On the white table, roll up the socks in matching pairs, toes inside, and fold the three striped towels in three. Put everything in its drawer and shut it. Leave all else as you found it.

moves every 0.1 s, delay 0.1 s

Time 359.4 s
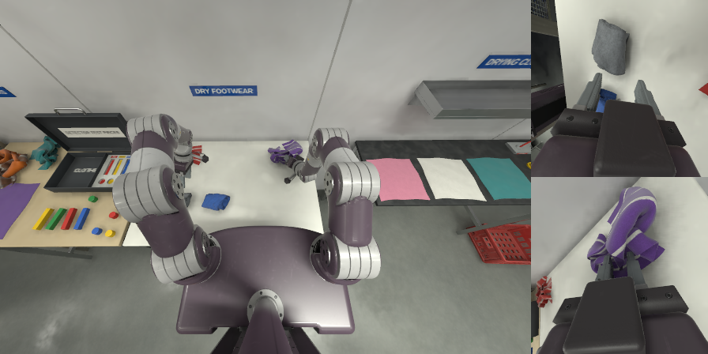C560 R527699397476557578584553488027e542598337 L401681351477590464504538592061e429579327 E500560

hold
hold
hold
R501499499500500500493
R501499499500500500493
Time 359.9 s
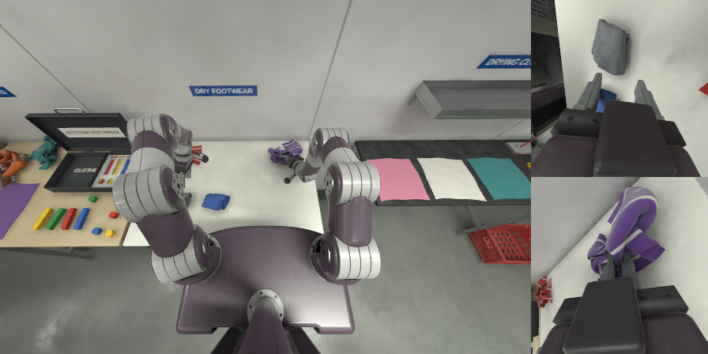C560 R527699397476557578584553488007e542598337 L401681351477590464504538592061e429579327 E500560

hold
hold
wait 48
R502492494497495497500
R504485489495489494500
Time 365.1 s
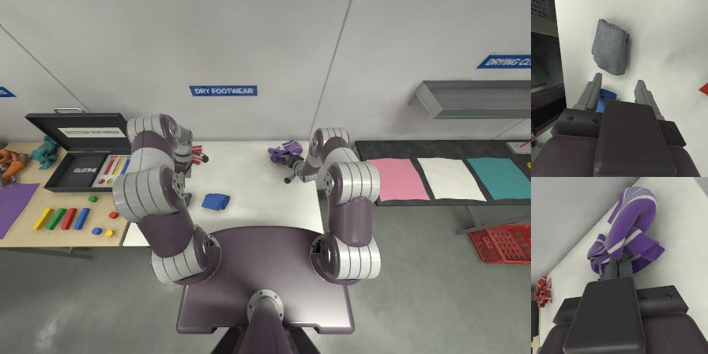C560 R528698396475559577585551489007e543597336 L401681351477590464504538592061e429579327 E500560

R505482487494486493500
R504483486493486493500
R504484486493486492500
R503485486493486492500
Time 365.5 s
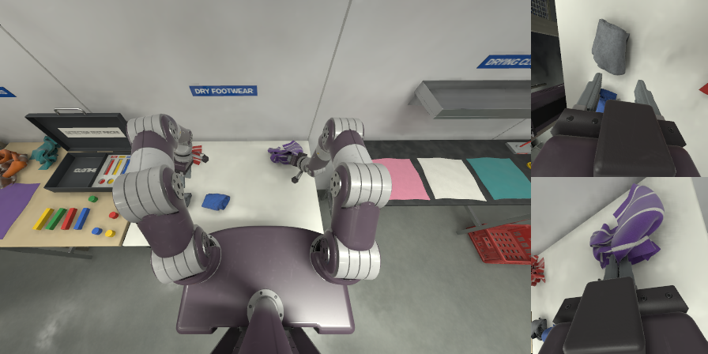C560 R529691391467569565591541502007e547585334 L401681351477590463504538592061e429579327 E500560

R502486485493486492500
R502486484493486492500
R502488483492486492500
R501489483492486492500
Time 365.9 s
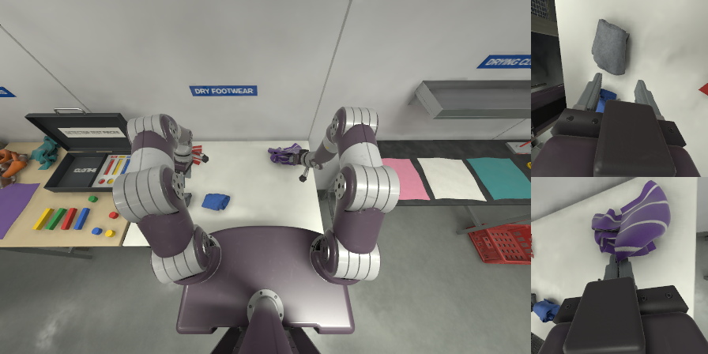C560 R530686385464579550593531517007e549575332 L401681351477590463504538592061e429579327 E500560

R500490483493487491500
R499491482493488490500
R498491481493488489500
R497491480493488488500
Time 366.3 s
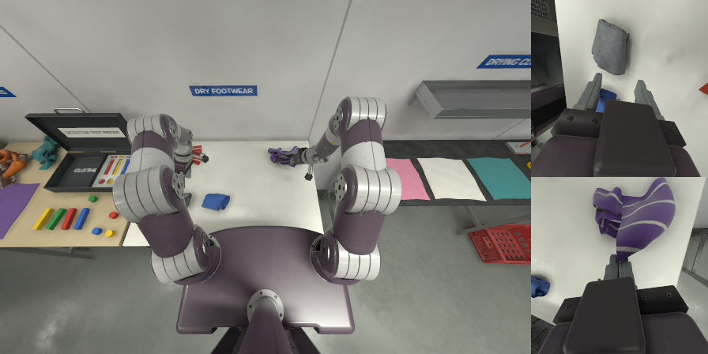C560 R529682377468588536593521531007e546568330 L401681351477590464504538592061e429579327 E500560

R497492480492488488500
R496493479492489488500
R496494478493489488500
R495495477493489488500
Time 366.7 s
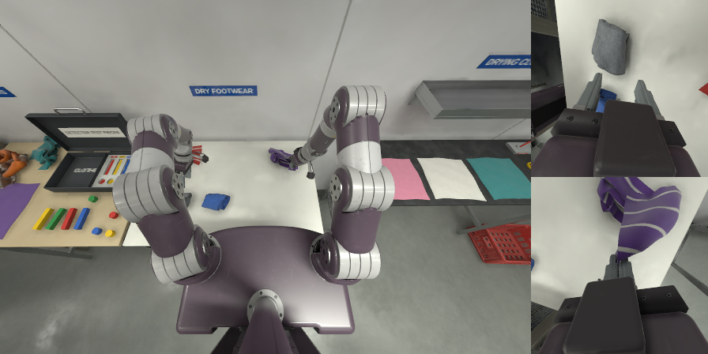C560 R528679369479595522589509545007e541561328 L401681351477590464504538592061e429579327 E500560

R494497476493488489500
R494498475493488489500
R494499474494487490500
R493500472495486492500
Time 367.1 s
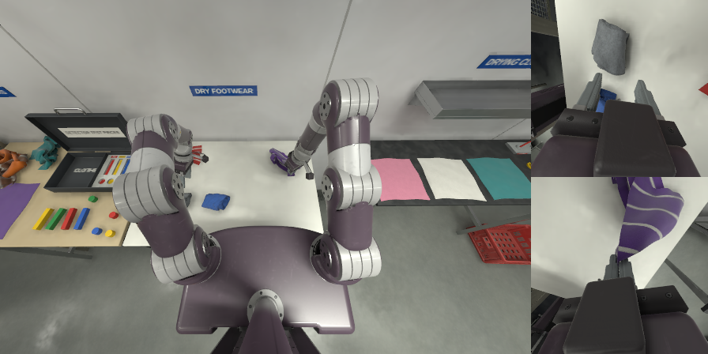C560 R525678359492599510581501559007e534557326 L401681351477590464504538592061e429579327 E500560

R491501470495486493500
R490502467494485494500
R489502466494485494500
R488502465494485493500
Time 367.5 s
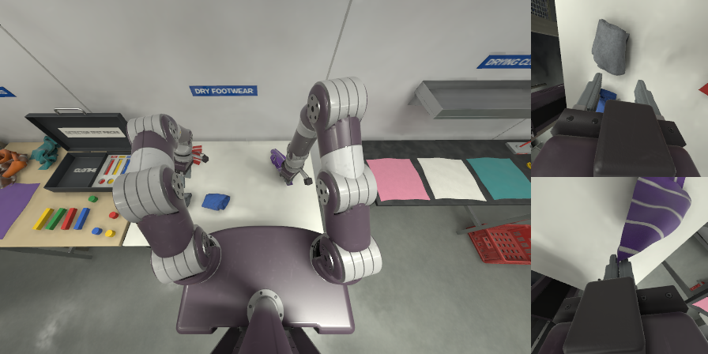C560 R521679346500600501566499575007e527556324 L401681351477590464504538592061e429579327 E500560

R486504464494485493500
R486505465495486494500
R492503477497492497500
hold
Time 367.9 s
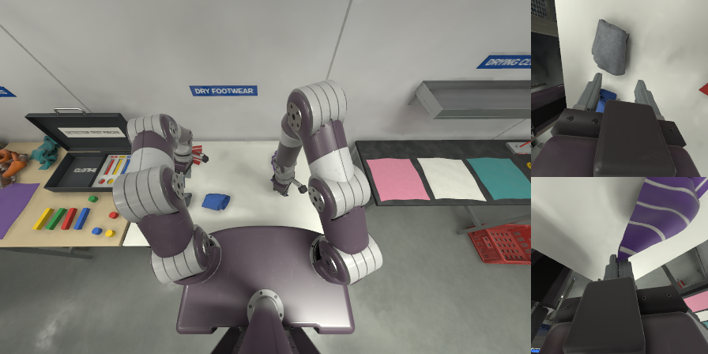C560 R516681334509599495551499586007e518556321 L402681351477590464504538592061e430579328 E500560

hold
hold
hold
hold
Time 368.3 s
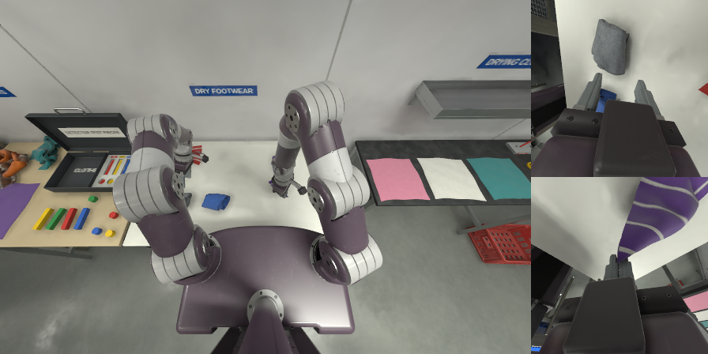C560 R516681334509599495551500586007e517556321 L401681351477590464504538592061e429579327 E500560

R500499498500499500500
hold
R501499499500500500500
hold
hold
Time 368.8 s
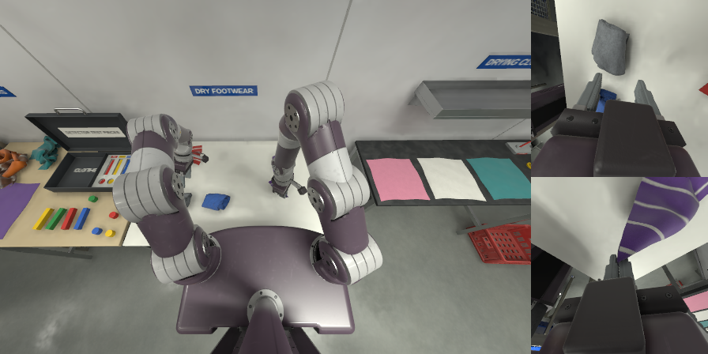C560 R516681334509599495551500586007e518556321 L401681351477590464504538592061e429579327 E500560

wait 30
L498499498500502501500
L494499497499505503500
L489499496497508506500
L484498495496512508500
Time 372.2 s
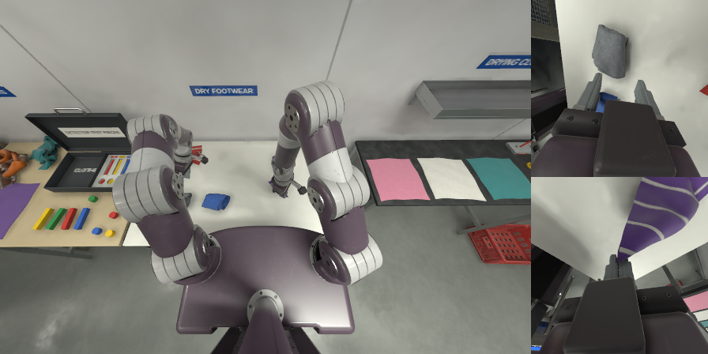C560 R516681334509599495551500586007e518556321 L399681351471589463509540591061e430579328 E500560

Re500499500 L479497496495516510500e503501504
L477496499495520512500e503502505
L476496504494523513500e505503505
R501500499e499500501 L476495510494527514500e505503506
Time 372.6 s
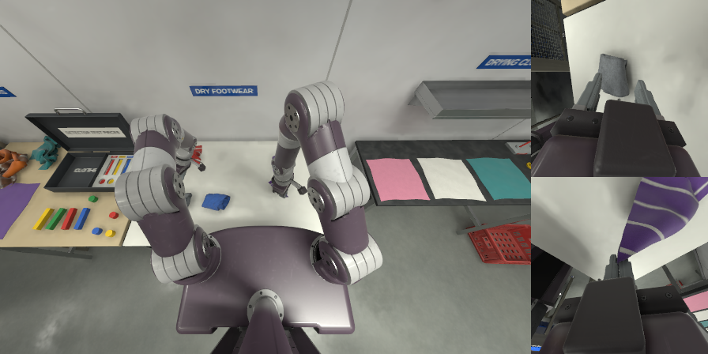C560 R516681334509599495551500586007e517556321 L389681351449580468525550583061e431580329 E500560

L478495516494531514500e506504505
Re500501499 L484496522494535513500e507503505
L492497529494538511500e507503504
Re500500499 L505500539497539507500e507501505
